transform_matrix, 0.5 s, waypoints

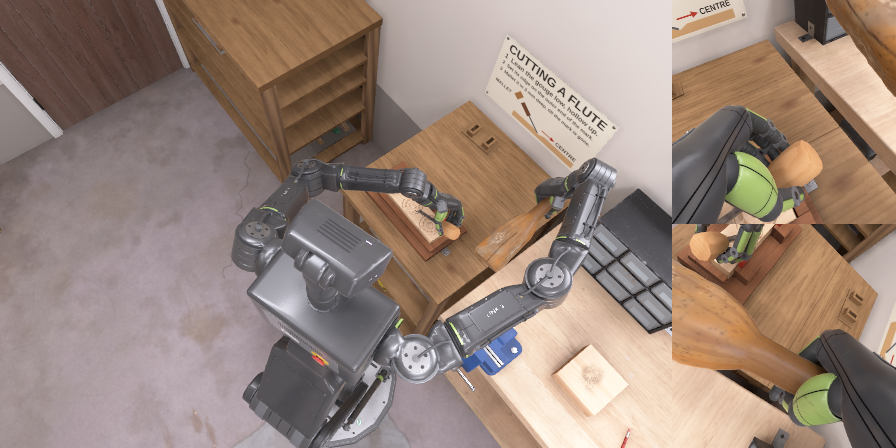R 611 -309 1082, -12 -36 -93, 28 88 -38, 0, tips 13 51 119, 20 42 121, 3 47 122, -13 47 122, -27 48 108. L 473 -105 975, -29 -36 -89, -89 44 11, 32, tips 14 -21 125, 20 -69 125, 4 -67 125, -12 -64 121, -27 -65 109. Base. Camera -173 -203 2278, 33 26 -91, 59 -81 -2
right matrix: -0.954 0.276 -0.119 0.611 0.300 0.884 -0.359 -0.309 0.006 -0.378 -0.926 1.082; gripper: 0.000; thumb: 0.013 0.051 0.119; index: 0.020 0.042 0.121; middle: 0.003 0.047 0.122; ring: -0.013 0.047 0.122; little: -0.027 0.048 0.108
left matrix: -0.350 -0.891 -0.290 0.473 -0.824 0.440 -0.358 -0.105 0.446 0.113 -0.888 0.975; gripper: 0.032; thumb: 0.014 -0.021 0.125; index: 0.020 -0.069 0.125; middle: 0.004 -0.067 0.125; ring: -0.012 -0.064 0.121; little: -0.027 -0.065 0.109
base: 0.000 0.000 0.000

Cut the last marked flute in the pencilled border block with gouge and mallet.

right matrix: -0.955 0.259 -0.146 0.605 0.294 0.889 -0.351 -0.318 0.039 -0.378 -0.925 1.090; thumb: 0.023 0.081 0.100; index: 0.018 0.018 0.103; middle: 0.006 0.038 0.117; little: -0.026 0.047 0.108
left matrix: -0.349 -0.891 -0.290 0.473 -0.824 0.439 -0.358 -0.105 0.446 0.114 -0.888 0.976; gripper: 0.018; thumb: 0.017 -0.060 0.110; index: 0.020 -0.048 0.119; middle: 0.004 -0.056 0.121; ring: -0.012 -0.060 0.120
base: 0.000 -0.001 0.000
